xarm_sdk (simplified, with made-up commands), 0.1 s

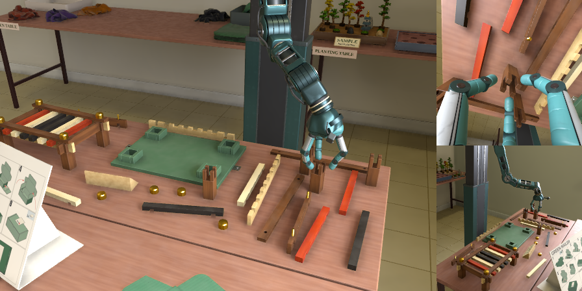R 383 267 844, 0 0 -100, -18 -98 0, 49, tips 0 -33 152, 28 16 152, -28 16 152. Base. Camera 1479 405 1466, -82 -33 -47, -38 93 0
arm.set_servo_cartesian([383.0, 267.3, 843.9, 180.0, 0.1, -10.6])
arm.set_gripper_position(282)
arm.move_thumb(0.0, -33.4, 152.4)
arm.move_index(28.2, 16.3, 152.4)
arm.move_middle(-28.2, 16.3, 152.4)
base.move(0.0, 0.0, 0.0)

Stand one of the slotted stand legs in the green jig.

arm.set_servo_cartesian([383.0, 268.4, 810.8, 180.1, 0.0, -10.8])
arm.set_gripper_position(284)
arm.move_thumb(0.0, -33.2, 152.3)
arm.move_index(28.9, 16.7, 151.8)
arm.move_middle(-28.9, 16.7, 151.7)
base.move(-0.1, 0.0, 0.0)
